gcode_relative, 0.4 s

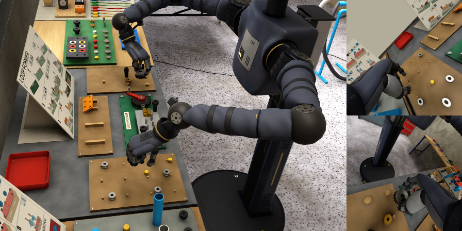R 474 -247 85, 0 -1 -100, -64 77 -1, 37, tips 15 20 124, 24 71 125, 7 72 125, -10 41 58, -21 40 53. L 555 333 111, -1 0 -100, -98 19 1, 19, tips 15 -23 124, 15 -71 126, 6 -44 74, -10 -41 66, -22 -39 60. Base. Camera 685 1108 890, -21 -77 -60, -97 21 8

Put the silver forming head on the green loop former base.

T1 G91 G1 X4.7 Y48.5 Z1.1 A0.3 B0.2 C-38.8 S22.2
T1 M100 (ring) -0.9 0.7 -0.5
T2 G91 G1 X0.0 Y0.0 Z0.0 A0.0 B0.0 C0.0 S19.2
